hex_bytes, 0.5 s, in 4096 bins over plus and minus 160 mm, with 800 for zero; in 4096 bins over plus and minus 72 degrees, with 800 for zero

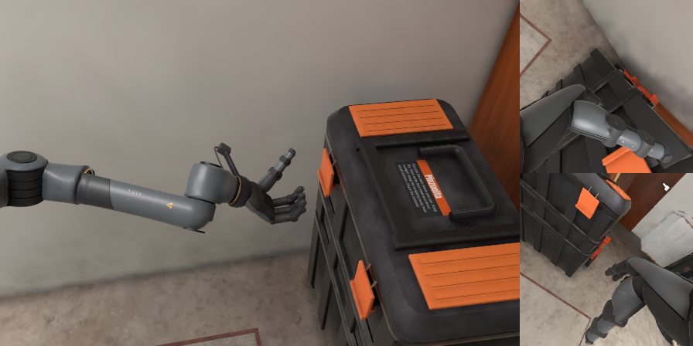R -34 758 197, 0 100 0, 98 0 19, 96, tips 17 -13 122, 29 106 124, 6 107 125, -18 107 121. L 100 811 719, 98 -11 13, -11 -99 -1, 48, tips 72 25 104, 23 -38 110, 6 -41 109, -12 -41 108. Camera 1268, 0 72 69, 100 -1 0

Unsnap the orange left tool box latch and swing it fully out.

8038008518008008000008008008008008008008008008008008008008027B37FA800800800809800800800800800800800800800800800800
